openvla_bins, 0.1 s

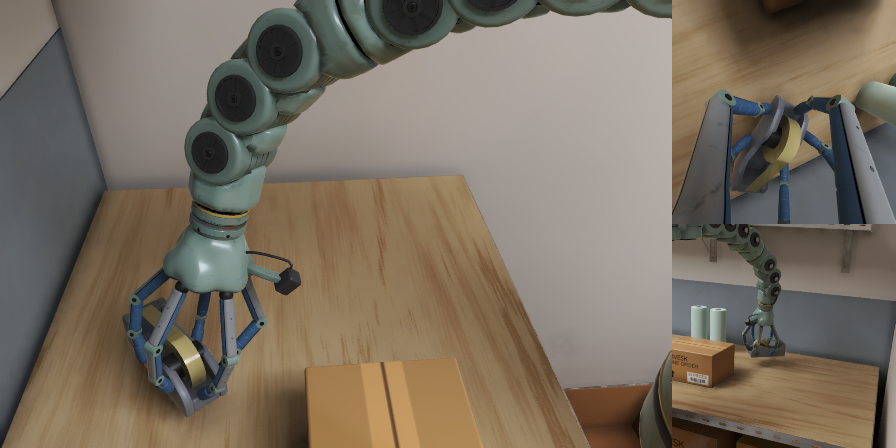R -175 176 691, -25 88 39, -89 -5 -45, 72, tips 0 -38 190, 32 -11 191, 19 26 191, -34 46 191, -55 -18 191. Camera 637, 0 -79 -62

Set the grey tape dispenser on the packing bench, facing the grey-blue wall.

132 123 133 128 135 133 80 128 128 128 128 128 128 128 128 128 128 128 128 128 128 128
